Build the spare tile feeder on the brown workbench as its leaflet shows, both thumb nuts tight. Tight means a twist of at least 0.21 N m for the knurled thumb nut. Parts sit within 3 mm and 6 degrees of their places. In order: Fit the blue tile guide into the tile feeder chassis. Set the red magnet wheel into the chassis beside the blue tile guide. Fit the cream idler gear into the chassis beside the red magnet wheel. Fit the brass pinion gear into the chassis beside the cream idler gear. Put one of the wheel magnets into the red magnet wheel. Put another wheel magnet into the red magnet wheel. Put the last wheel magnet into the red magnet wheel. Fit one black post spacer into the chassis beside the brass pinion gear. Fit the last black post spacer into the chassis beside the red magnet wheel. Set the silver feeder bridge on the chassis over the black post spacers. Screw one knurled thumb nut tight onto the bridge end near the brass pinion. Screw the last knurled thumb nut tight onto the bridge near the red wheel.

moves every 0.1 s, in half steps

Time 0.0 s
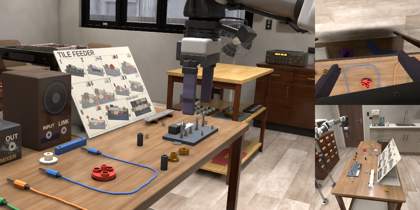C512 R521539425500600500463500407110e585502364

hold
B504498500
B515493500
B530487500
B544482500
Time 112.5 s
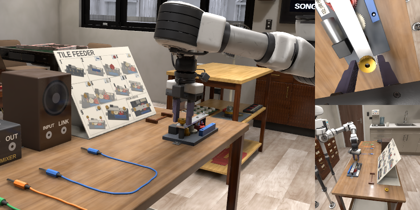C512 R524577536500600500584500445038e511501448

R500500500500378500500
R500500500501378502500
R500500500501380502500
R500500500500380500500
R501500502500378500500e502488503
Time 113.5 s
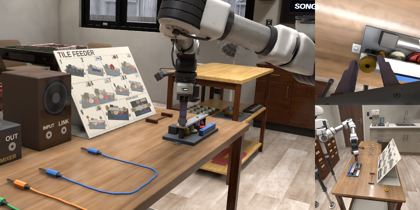C512 R524577536500600500495500600038e513492450

R500500500500386500500
R500500500500428500500
R500500500500472500500
hold
hold
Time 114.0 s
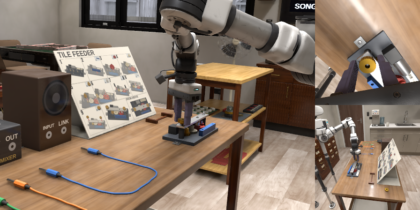C512 R524577536500600500444500583038e514488451

R500500500500500500462
hold
hold
hold
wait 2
R500500500500508500500
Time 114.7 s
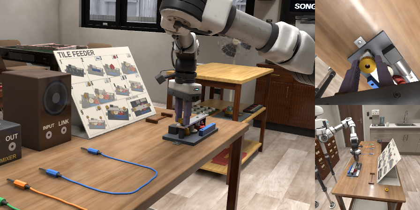C512 R524577536500600500444500583029e514488451

R500500500500550500500e495516496
R500500500500594500500
R500500500500616500500
R500500500500620500500
R500500500499622498500
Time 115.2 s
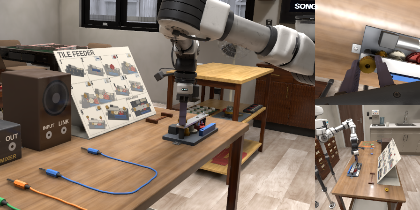C512 R524577536500600500518500598029e513493449

R500500500499622498500
R500500500500622500500
R499500498500622500500
R499500498500622500500
R499500498500622500500
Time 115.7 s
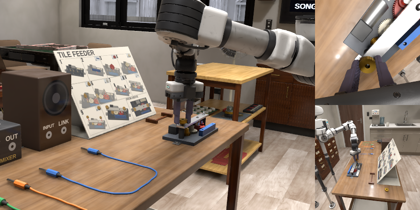C512 R524577536500600500596500529029e512498448

R499500498500622500500
R499500498500622500500
R499500498499620498500
R499500498499620498500
R499500498500622500500
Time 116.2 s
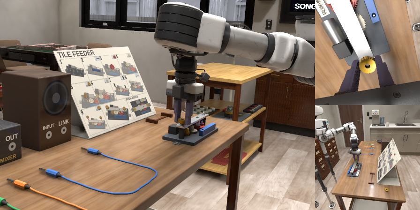C512 R524578536500600500570500428029e511502448

R497500499500622500500
R497500499498622501500
R497500499500622500500
R497500499500622500500
R497500499500622500500
